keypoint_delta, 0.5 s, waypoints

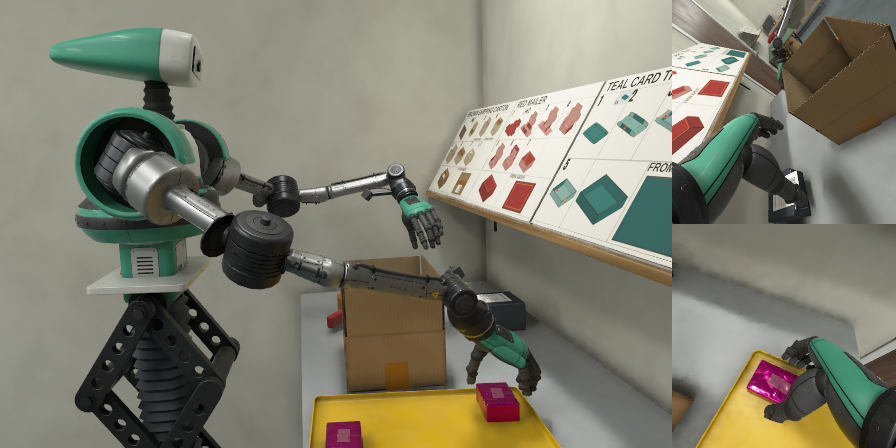R 269 436 970, -9 93 36, 100 9 -1, 75, tips 15 1 125, 21 92 125, 4 92 125, -12 92 121, -27 90 109. L 210 271 1458, 21 97 -14, -15 18 97, 96, tips 15 12 123, 21 -106 124, 4 -107 125, -13 -107 122, -28 -104 102. Base. Camera 503, -1 14 99, 100 6 0

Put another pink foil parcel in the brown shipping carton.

R500533502505502499496500499t500501500i500500500m500500500r500500500l499504498 L500500500t500499500i500500500m500500500l500499500 B500500500
